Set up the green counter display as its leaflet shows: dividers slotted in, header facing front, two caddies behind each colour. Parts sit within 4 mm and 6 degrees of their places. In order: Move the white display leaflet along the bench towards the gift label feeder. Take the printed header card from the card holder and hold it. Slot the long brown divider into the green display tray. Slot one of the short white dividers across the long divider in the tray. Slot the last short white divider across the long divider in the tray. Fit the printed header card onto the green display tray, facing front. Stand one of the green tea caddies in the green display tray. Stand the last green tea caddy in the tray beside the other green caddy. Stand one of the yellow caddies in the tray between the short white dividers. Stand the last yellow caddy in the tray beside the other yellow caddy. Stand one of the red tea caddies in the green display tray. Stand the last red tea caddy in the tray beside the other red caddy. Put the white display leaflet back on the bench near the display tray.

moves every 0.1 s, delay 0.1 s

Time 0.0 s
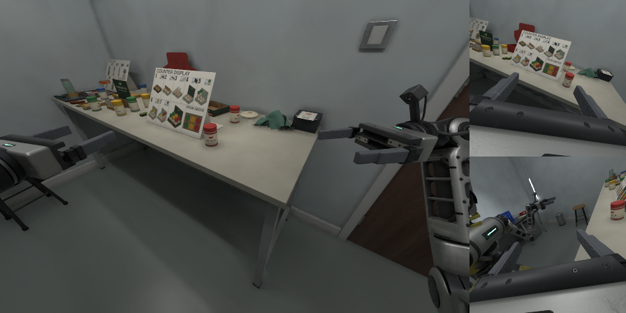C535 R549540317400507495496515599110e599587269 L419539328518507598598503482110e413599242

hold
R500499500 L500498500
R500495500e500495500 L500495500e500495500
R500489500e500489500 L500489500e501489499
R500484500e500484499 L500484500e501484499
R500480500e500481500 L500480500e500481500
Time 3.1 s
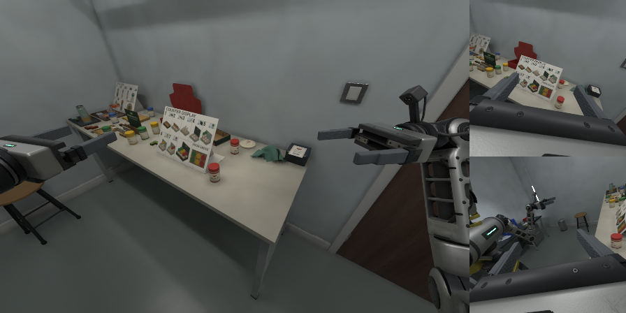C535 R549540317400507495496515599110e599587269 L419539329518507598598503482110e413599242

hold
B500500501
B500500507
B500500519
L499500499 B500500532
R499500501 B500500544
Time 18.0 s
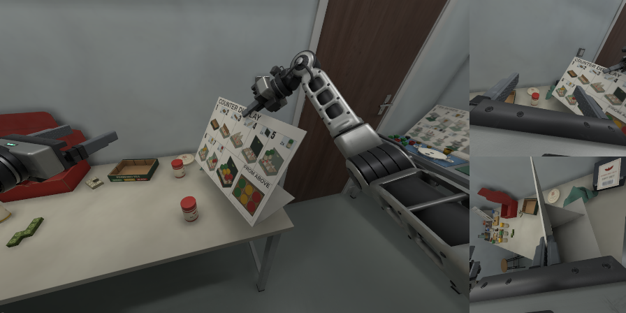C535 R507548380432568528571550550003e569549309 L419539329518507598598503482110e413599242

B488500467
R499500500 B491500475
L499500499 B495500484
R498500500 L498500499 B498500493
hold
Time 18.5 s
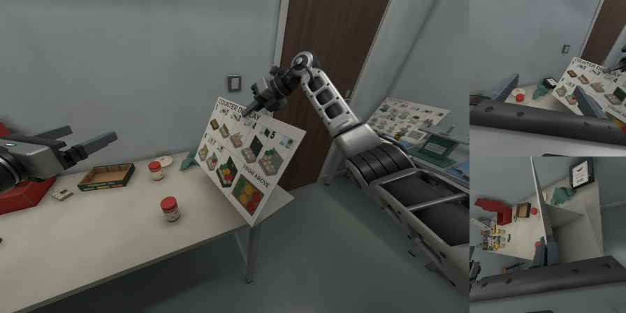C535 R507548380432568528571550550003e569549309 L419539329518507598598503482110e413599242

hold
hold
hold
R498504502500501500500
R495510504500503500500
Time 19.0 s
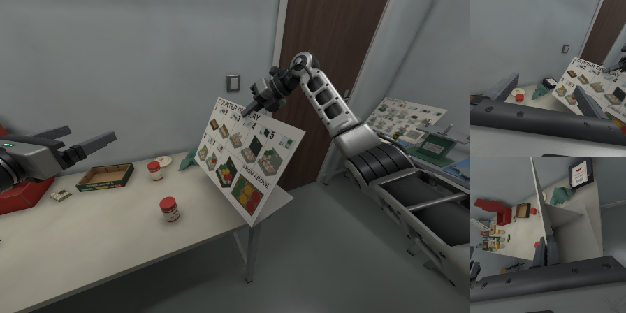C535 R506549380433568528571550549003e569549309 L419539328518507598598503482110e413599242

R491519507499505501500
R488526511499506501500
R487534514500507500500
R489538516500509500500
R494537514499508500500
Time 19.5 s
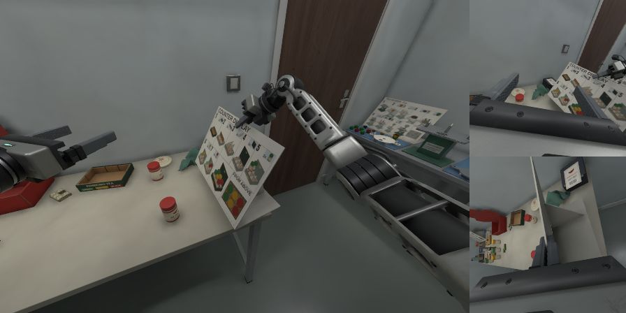C535 R500565387437568537577550540003e565557308 L419539328518507598598503482110e413599242

R498533511499506500500
R501527507500504500500
R502520504
R502513502499501501500
R501508500
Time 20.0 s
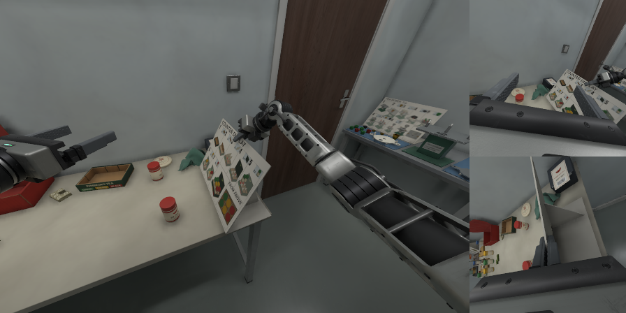C535 R500579391439568541580550534003e564562306 L419539328518507598598503482110e413599242

R500504499
R500503499500500500533
hold
R500500500500500500500
hold
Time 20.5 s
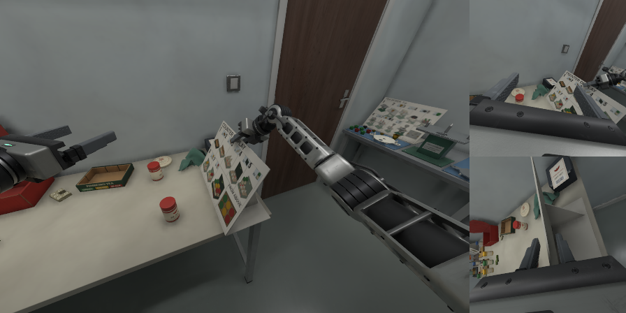C535 R500580391439568542580550534036e564563306 L419539328518507598598503482110e413599242

R500500500
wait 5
R500501500
hold
hold
hold
R503495500
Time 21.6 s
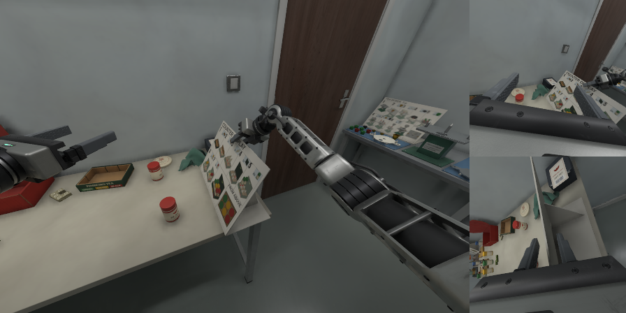C535 R500581391440568541580550534036e564563306 L419539328518507598598503482110e413599242

R507489499
R514480497
R519474496
R520469495500499500500
R518469495501498499500e509489502
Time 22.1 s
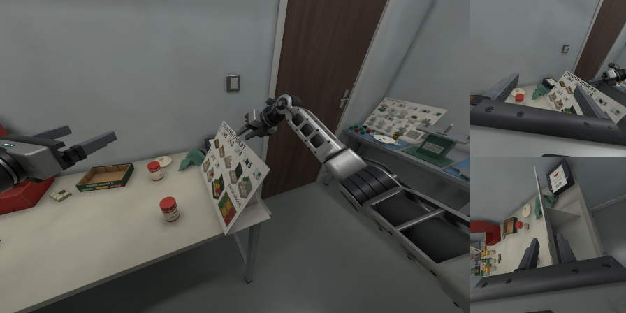C535 R507571389440568541580550534036e568560306 L419539328518507598598503482110e413599242

R512473494503495497500e505490502
R502479493504492496500
R491486490506489495500
R482492487507487494494
R473496483508486493500
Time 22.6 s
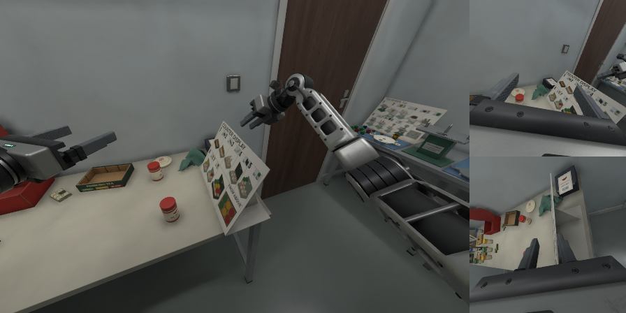C535 R508559385439569538577541549035e571555307 L419539328518507598598503482110e413600242

R467499480508486493500
R463503477507486493500
R461506475507487494500
R459509474508487494500
R459511474507487494500
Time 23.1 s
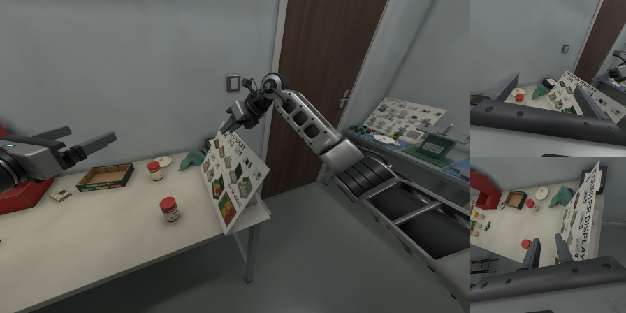C535 R489560373438572533565523573030e566556308 L419539329518507598598503482110e413600242

R459513475507487494500
R459515475507487494500e479507499
R462516476507488494500e479507499
R467516479506489495500e482505499
R476513485505491496500e488504498
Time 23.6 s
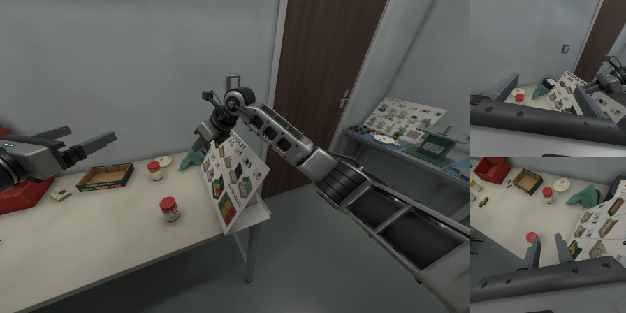C535 R467568359440575528547505588030e555559308 L419539328518507598598503482110e413599242

R486508490503494497500
R494504495
R498501499
hold
hold
B500500501
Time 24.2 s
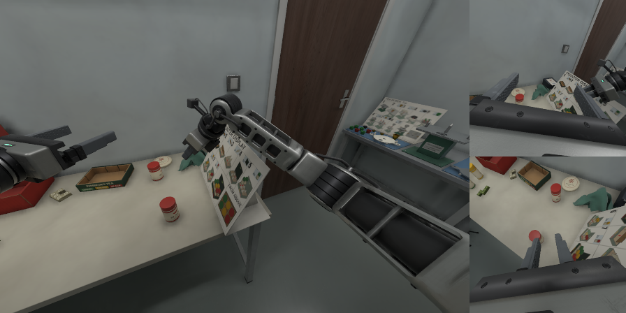C535 R462571355440576526540500592030e551560307 L419539328518507598598503482110e413599242

B495500506
B487500516
B478500528
R499499498 L499499497 B469499540
B462498550
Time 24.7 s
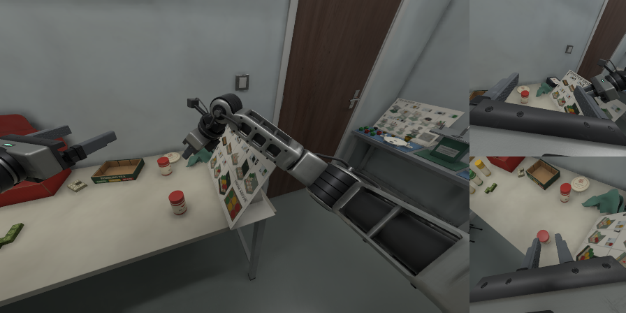C535 R462571355440576526540500592030e551560307 L418539328518507598598503482110e413599241

R499499499 L499499498 B455497558
B450497565
B446497571
R500500499 B443496574
R500500499 B441496575
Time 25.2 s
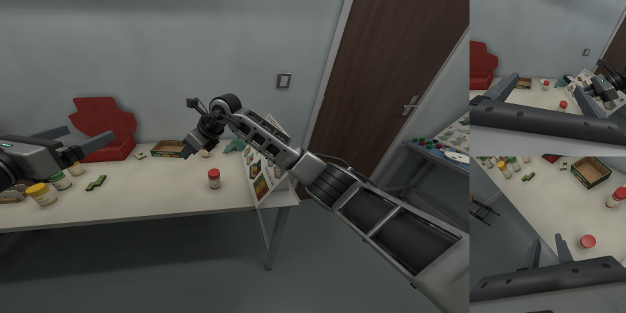C535 R461571355440576526540500592030e553560309 L418539328518507598598503482110e414599247

B442496575
B444496574
B447496570
B451497564
B457498556
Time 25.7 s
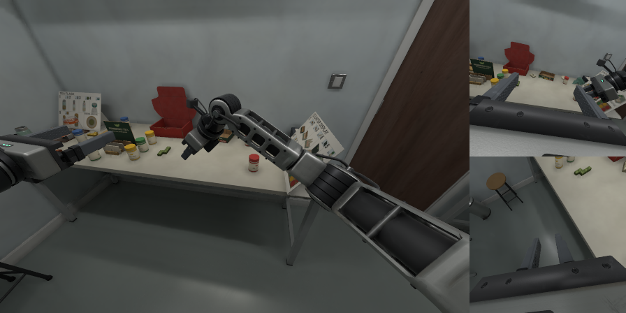C535 R461571355440576526540500592030e553560309 L418539328518507598598503482110e413599247

R501500501 B463498548
B471499538
B480499527
R501501502 L501501502 B489500515
R502501502 L502501503 B498500506
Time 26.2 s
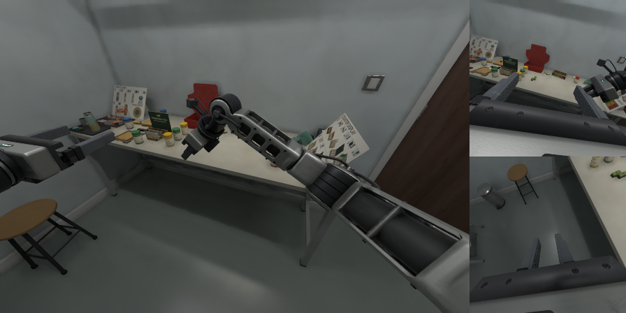C534 R461571355440576527540500591030e551560308 L418539328518507598598503482110e413599242

B506500507
B515500517
B524501529
R498501501 L498501501 B532501539
L498501501 B539502547
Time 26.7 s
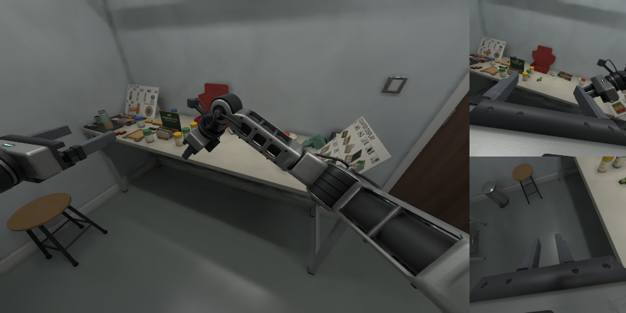C534 R462571355440576526540500592030e553560305 L419539328518507598598503482110e414599242

B546502555
B552503562
R498501501 L499501501 B556504568
B560504573
B562504576
